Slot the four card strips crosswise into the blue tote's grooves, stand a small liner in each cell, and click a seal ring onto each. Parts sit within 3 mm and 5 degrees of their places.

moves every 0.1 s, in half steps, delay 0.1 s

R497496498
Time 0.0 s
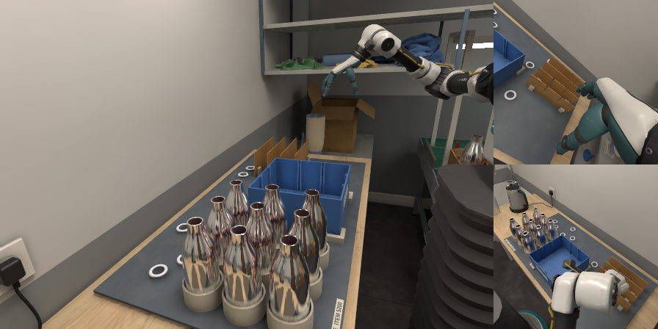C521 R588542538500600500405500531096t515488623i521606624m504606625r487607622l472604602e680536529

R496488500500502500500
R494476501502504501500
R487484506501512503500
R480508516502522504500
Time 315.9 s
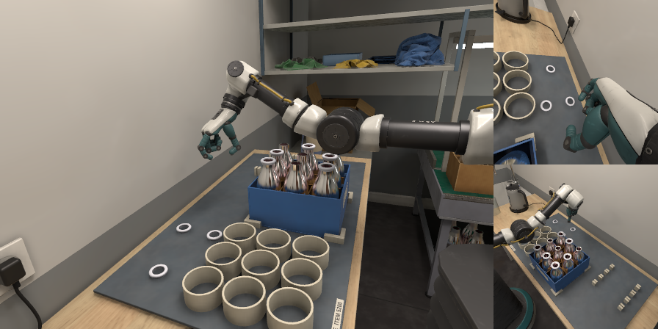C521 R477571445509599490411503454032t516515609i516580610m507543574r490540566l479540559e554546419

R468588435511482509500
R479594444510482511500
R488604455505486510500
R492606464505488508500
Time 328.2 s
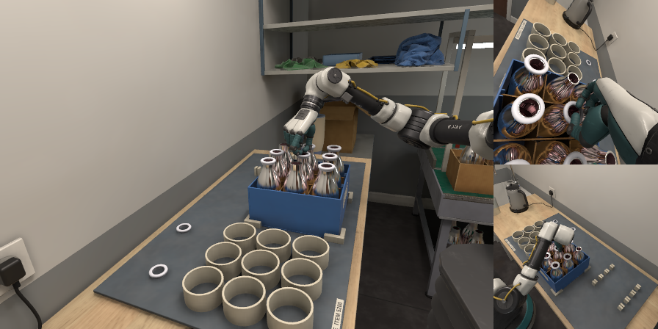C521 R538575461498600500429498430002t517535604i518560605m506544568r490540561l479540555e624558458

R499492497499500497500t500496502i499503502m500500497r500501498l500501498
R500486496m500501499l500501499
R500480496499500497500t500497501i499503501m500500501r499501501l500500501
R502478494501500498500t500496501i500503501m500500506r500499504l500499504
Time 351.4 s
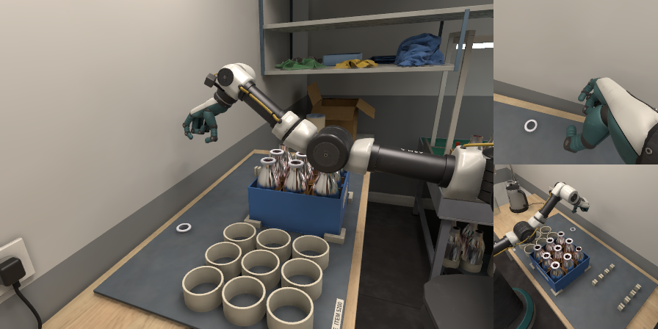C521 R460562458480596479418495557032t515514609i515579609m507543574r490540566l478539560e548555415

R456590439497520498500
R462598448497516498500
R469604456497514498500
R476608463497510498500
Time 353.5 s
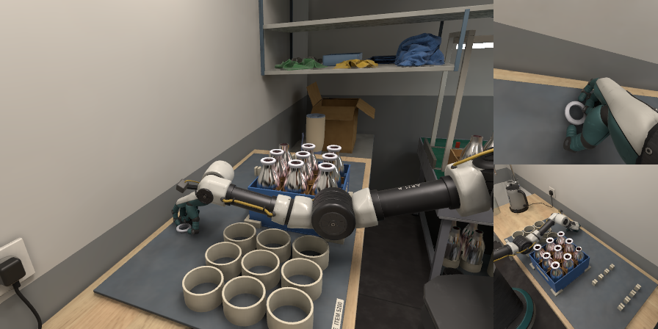C521 R446623440479596480430500571032t515515608i515579609m507543574r490540566l478539560e546589399

hold
Rt501505498i501495498
hold
R502502497
Rt500502500m500500499r500500499l501500499
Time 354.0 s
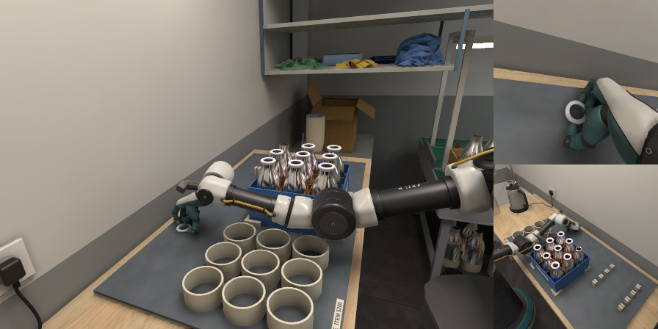C521 R446624440479596480430500571026t516518606i516576608m507543574r490540566l478539560e546589399

Rt500502500i500498500m500500497r500500497l501501498
Rl501500497
Rt500502500m500500497r500500497
Rt500502500i500498500m500500497l500500498
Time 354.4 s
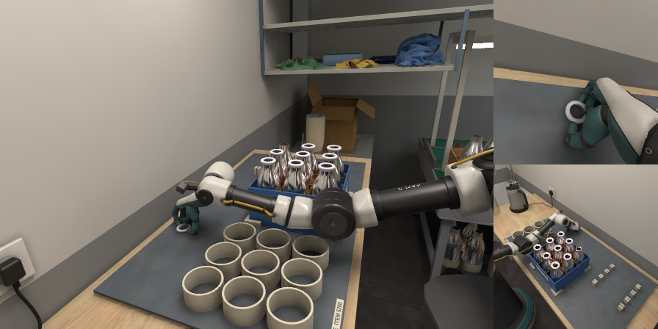C521 R446624439479596480430500571024t517520606i516574607m507543572r490540564l479539558e546589399

Rt500502500r500501498
Rl500501499
hold
Rt500502500
Rm500500501
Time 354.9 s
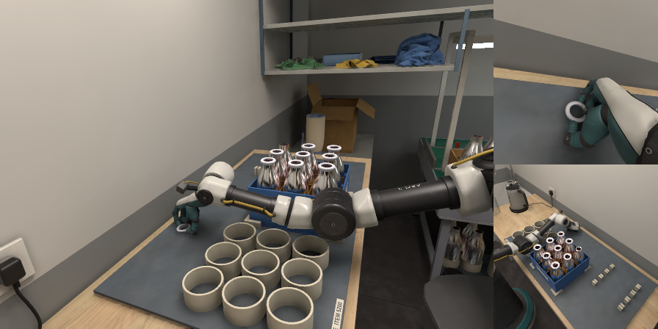C521 R446624439479596480430500571022t517521606i517573607m507543569r490541561l478540556e546589399

Rt500501500r500500501l500500501
R501490498m500500502
R501478498r500500502
R503452499500500500500l501499501
R506426499
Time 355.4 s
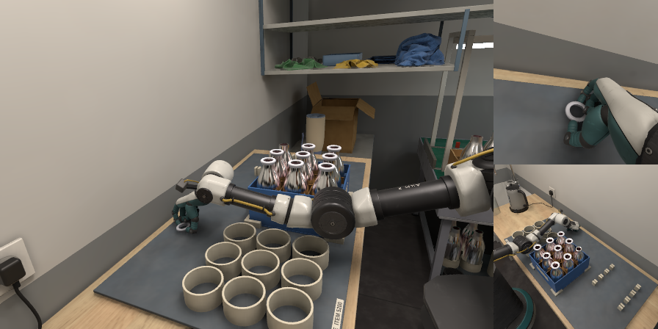C521 R446622440479596479430500571021t517522606i517572607m507543571r490541563l478540557e546589399

R510400504m500500501
R514384509l500500501
R517376518500498500500
R521378523
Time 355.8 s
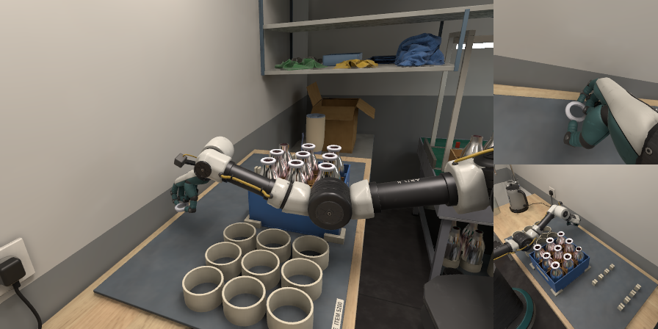C521 R447603441479596479430500571021t517522606i517572607m507543572r490541564l479539558e545583400

R528382530498498499500
R534384536
R542390546498498499500
R548398552r500500501
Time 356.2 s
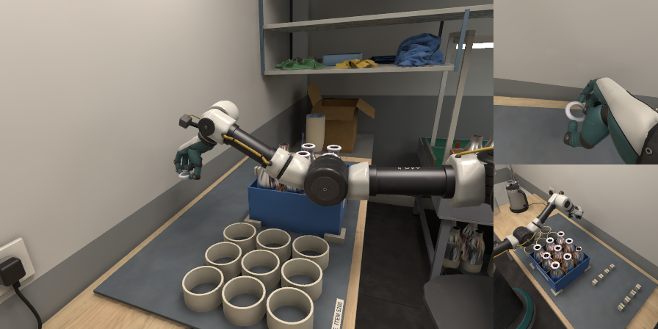C521 R452581448480595478429501570021t517522606i517572607m507543572r490541564l478539558e544571405

R554404560500496500500
R558412565
R563420569498496499500
R569426570
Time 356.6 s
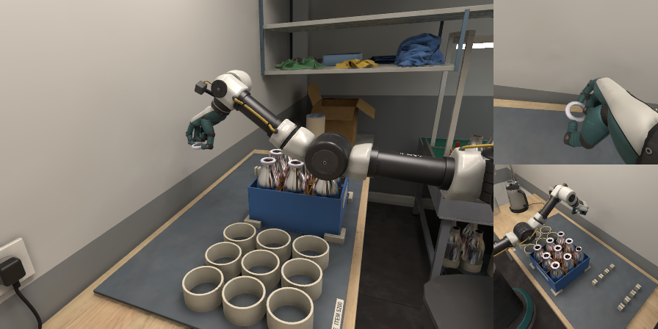C521 R462564460480595477428501569021t517522606i517572607m507543572r490541564l478539558e546558412

R578434571497496501500
R583444571
R589452573499496502500
R591460572
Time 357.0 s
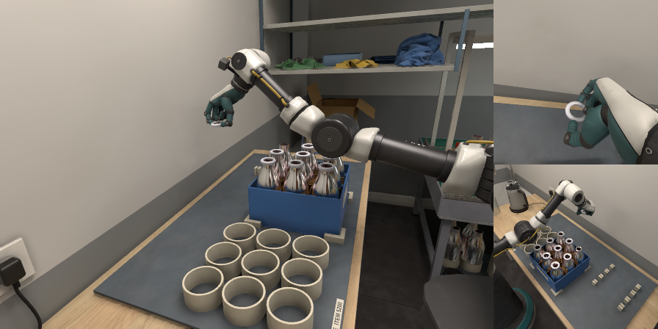C521 R477552475481595475426502567021t517522606i517572607m507543572r490541564l478539558e552549421

R595468570499496502500
R596476568
R599484568499498502500
R600490566499498502500
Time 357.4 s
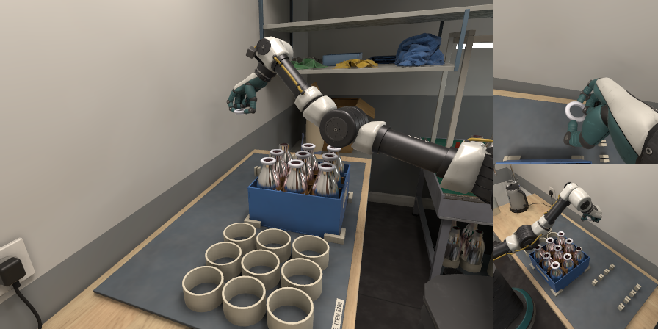C521 R495547489480595474425502566021t517522606i517572607m507543572r490541564l478539558e560546431

R604494564
R607498559499502502500
R608508547499508502500
R602516529500514500500
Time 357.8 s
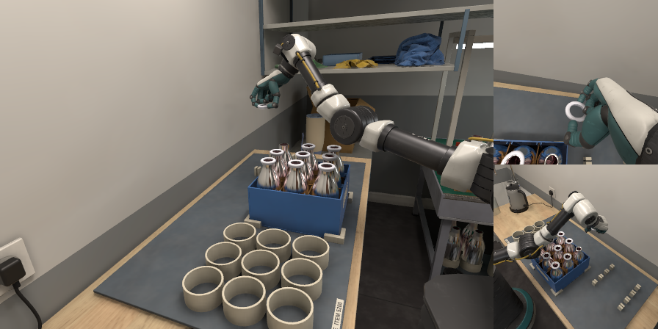C521 R514547502479594474425501566021t517522606i517572607m507543572r490541564l478539558e569548441

R579524498501518498500
R552528471503522499500
R529534450504526498500
R520544435502530497500
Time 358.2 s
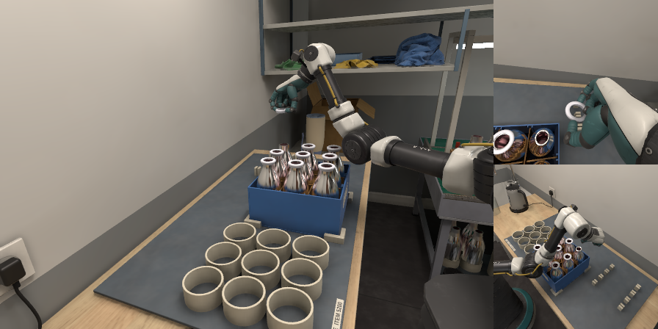C521 R528552502476595478434500575021t517522606i517572607m507543572r490541564l478539558e581565450

R514554426502530497500
R509556437502524497500
R505548458501516498500
R501530479
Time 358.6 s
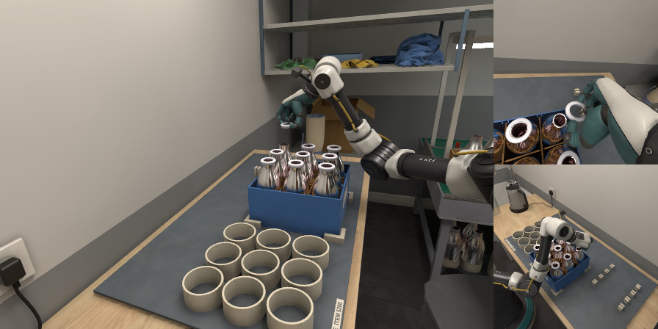C521 R531563491475596486449500586021t517522606i517572607m507543572r490541564l478539558e598580455

hold
hold
hold
hold
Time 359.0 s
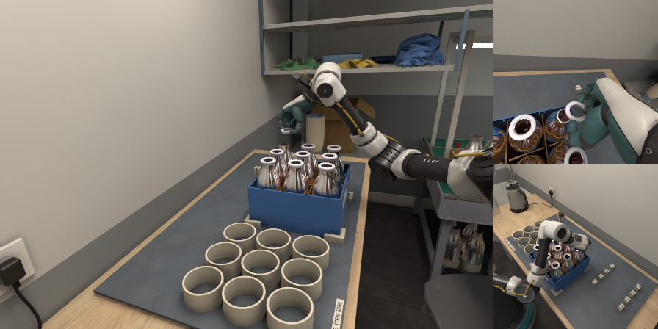C521 R531566489475596485450500587021t517522606i517572607m507543572r490541564l478539558e604582456

R494508491
R487522487
R483534487
R486534489
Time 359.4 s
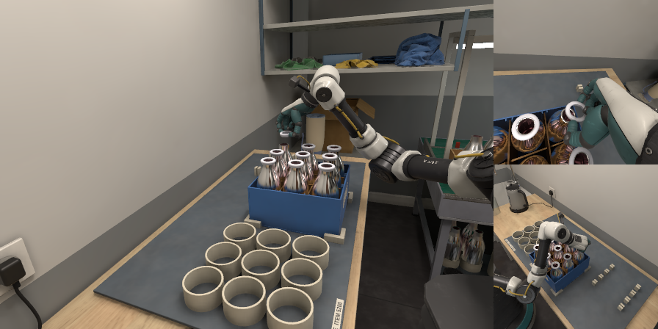C521 R529569488475596485450500587021t517522606i517572607m507543572r490541564l478539558e604583456

R491530492
R497520493
R500510496
hold
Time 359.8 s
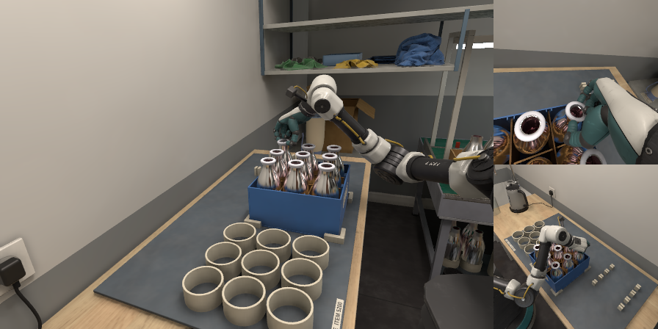C521 R527575487475596485450500587021t517522606i517572607m507543572r490541565l478539558e608585456

hold
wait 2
R501496498
R500496500t500498500i500502500
Rt499496500i500504500
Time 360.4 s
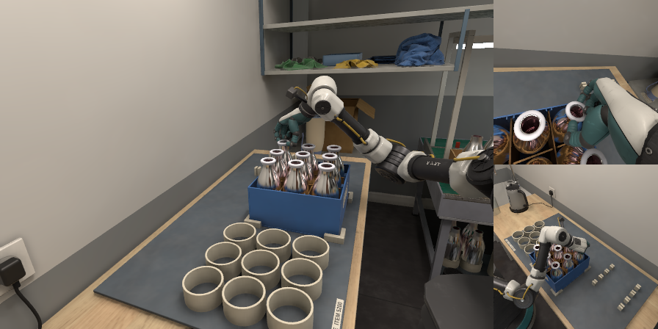C521 R527575487475596485450500587021t517522606i517572607m507543572r490541564l478539558e610584457

hold
R502494497500502500500m500500501
R502494497r500500501l500500501
Rm500500502
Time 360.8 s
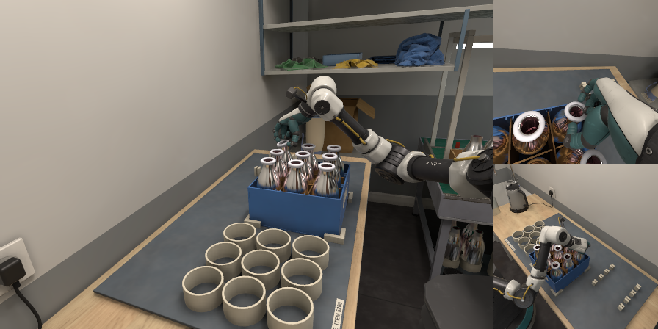C521 R527575487475596485450500587026t516518606i517576607m507543572r490541565l478539558e609585457

hold
Rr500500501
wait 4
R500498496
R500502496
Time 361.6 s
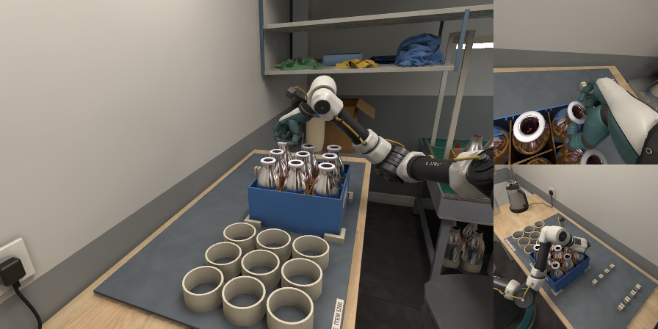C521 R527575487475596485451500587027t516518606i517576607m507543574r490541566l478539559e609585457

R500502496
R500502496
hold
hold
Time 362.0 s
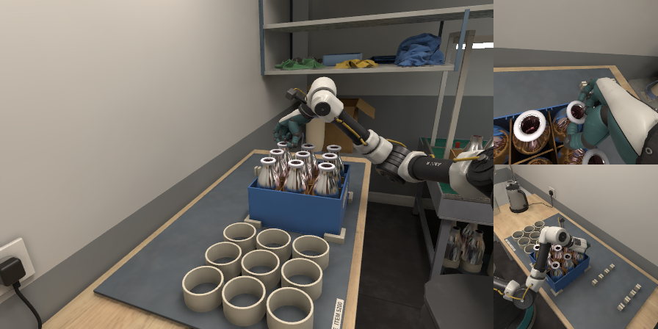C521 R527577487475596485451500587027t516518606i517576607m507543574r490541566l478539559e610585457

hold
R501488498t500497501i499502500
R501482498
R500478500
R500478500
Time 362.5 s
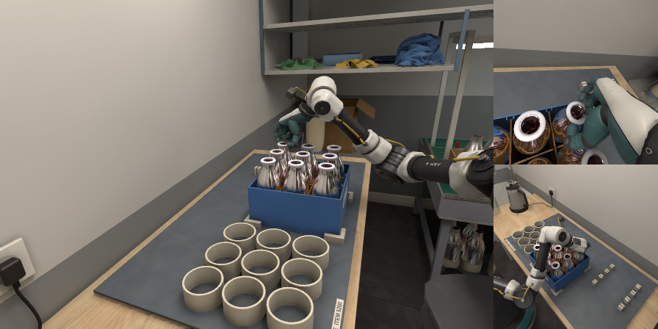C521 R527575487475596485451500587029t516516607i516578607m507543574r490541566l478539559e609585456

hold
hold
hold
Rt501505499i501494500
Rt501512499i501488500
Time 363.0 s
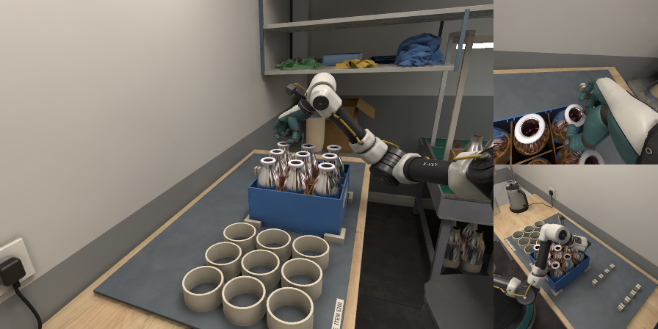C521 R527573487475596485451500587030t516515607i516578607m507543574r490541566l478539559e605585456

R501498498i501489500
Rt500501499i500499499l501500500
Rt500498500i500498500
Rt500498500
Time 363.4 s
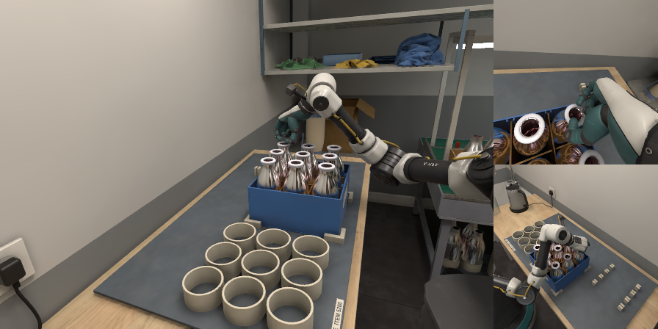C521 R527573487475596485451500587015t517525606i517568607m507543574r490541566l478539559e605585456

R502496497t500503501
Rt500504500
R502498497t500502500
R501500498t500501499i500497499m500500499r500500499
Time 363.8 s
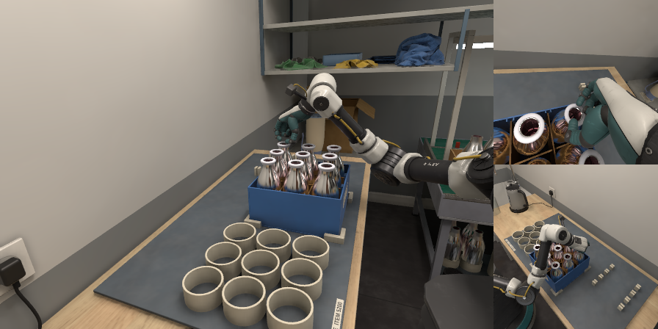C521 R527573487475596485451500587014t517525607i517566608m507543574r490541566l479539559e606585456

R499506497t501502500i500499500m499500500r500499500
R499514497i500498499
R499520497i500501501m500500501
R500528500
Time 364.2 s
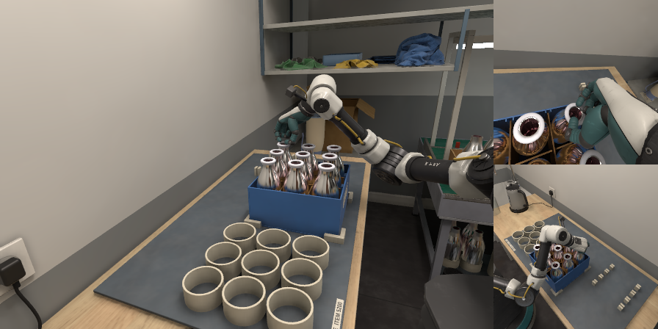C521 R527575487474596486451500587011t518528606i518565607m506543574r490540566l479539559e608585456

R496536502i500502501r500501500
R493540503t498499502i499502502
R492540502
Rt497498504i499503503
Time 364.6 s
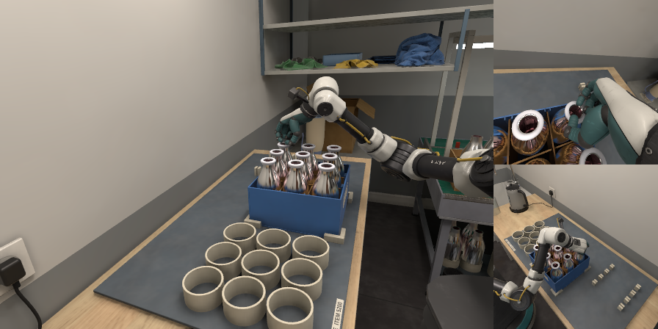C521 R528575487473595487451498587010t520530603i518566605m506543574r490540566l479539559e613583458

R495502504500500500500t498500503i499500502m500500499r500500499
R493502503t498502502i500497501m500500497r500500497l500500498
Rt498504501i500496500
Ri501495498m500500497r500500497l501500497
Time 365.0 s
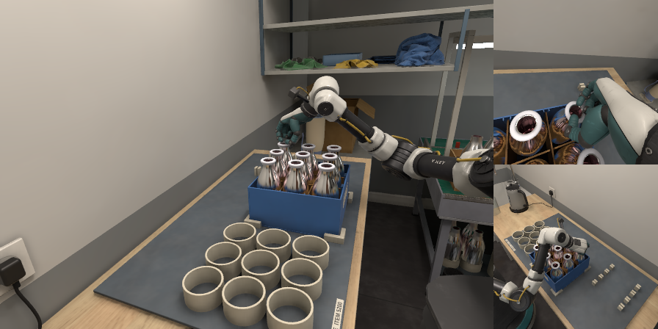C521 R528575488473595487451497587008t519531604i518565607m506543573r490540565l479539559e614582458

Rm500500497r500500497
Rm500500497r500500497l501501498
R498502496i500499500m500500497r500500497l500500498
R497500498m500500497r500500497l500500498
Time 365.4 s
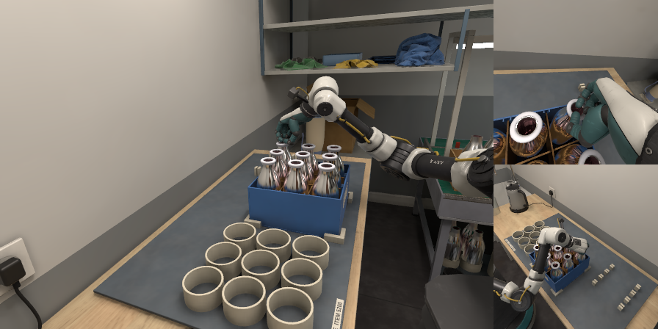C521 R528575488473595487451497587001t519536603i519561605m506543569r490540561l479540555e613583458

R497498498m500500497l500500498
R499496497m500500497r500501497l500501498
Rt499491503i499506502m500500506r499502506l500499506
Rt499491503m500501508r500500508
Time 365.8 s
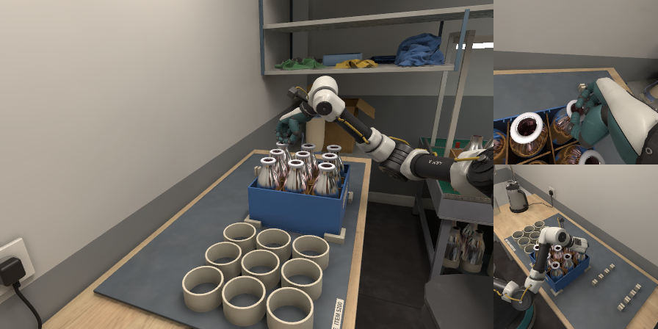C521 R527575488473595487451498587001t518535604i518560605m506543565r490540558l479540553e612583457

R499494497t499492503
R498488496498500499500t499495502m500500504r500500502
R496482495497500498500r500500501
R497478493498500496500t500501500
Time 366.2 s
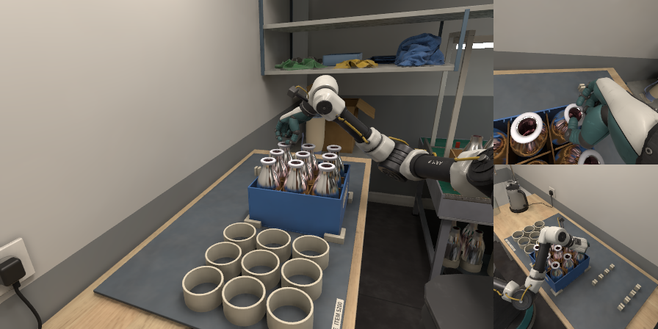C521 R527574488473595487451498587014t517526607i517566607m507544573r490540566l479539559e611584457

R499480494498500496500t500503499
hold
R502494497
hold
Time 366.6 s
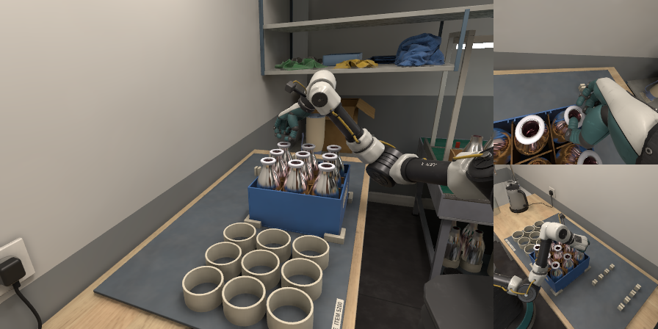C521 R527571487475596485451501587012t517527606i517566607m507543574r490540566l479539559e602585455

hold
R503476499502500501500t499495500i499506500
R507452504503498502500t498485505i498517507
R517422518507494504500t497484508i498517509
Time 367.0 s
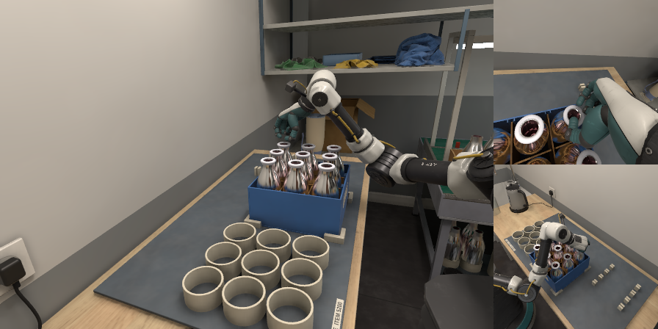C521 R527571488475596485451501587014t517527606i517568607m507543575r490540566l479539559e601585455

R528406534512490508500
R538396545515488510500t499494504
R541398552517488511500
R540408549515488510500
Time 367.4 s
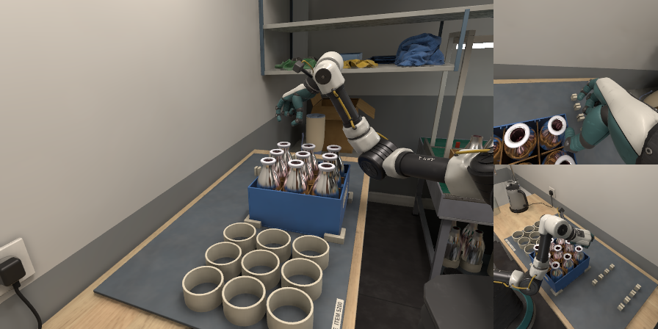C521 R531554494472595490446493584038t514511614i515585616m507543575r490540566l479539559e595578455

R533426545512490510500t501500501
R525462532511492509500
R516496520
R510508506503498502500
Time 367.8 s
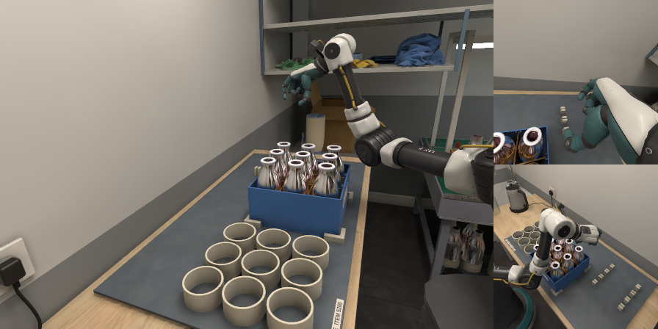C521 R537541503466594495441483579039t515510616i515585616m507543575r490540566l479539559e594569456

R504502500
hold
hold
R500496496
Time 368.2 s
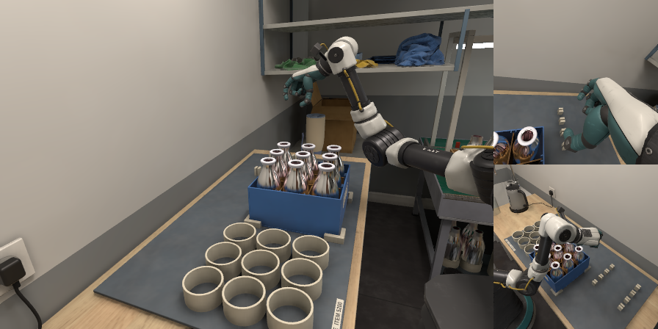C521 R538542505465594496440481578039t515510616i515585616m507543575r490540566l479539559e599570457

hold
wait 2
R500496496
hold
hold
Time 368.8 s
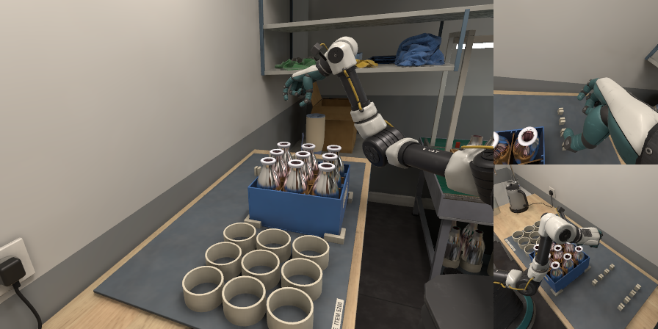C521 R538542505465594496441481578039t515510616i515585616m507543575r490540566l479539559e599570457

hold
hold
hold
hold
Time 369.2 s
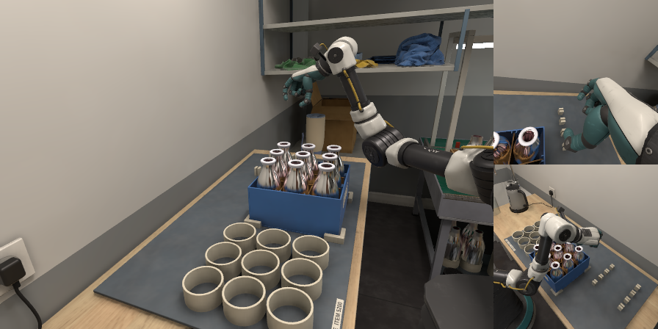C521 R538542504465594496441481578039t515510616i515585616m507543575r490540566l479539559e599570457

hold
hold
hold
hold
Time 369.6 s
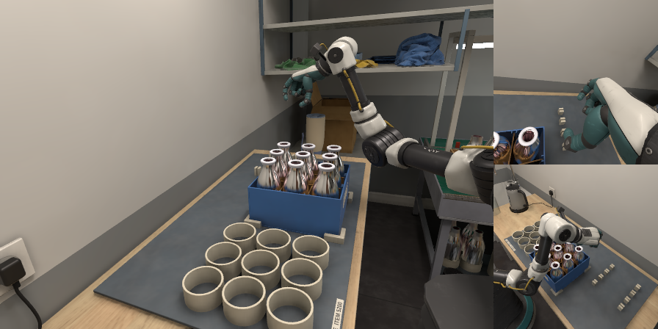C521 R538542504465594496441481578039t515510616i515585616m507543575r490540566l479539559e599570457

done
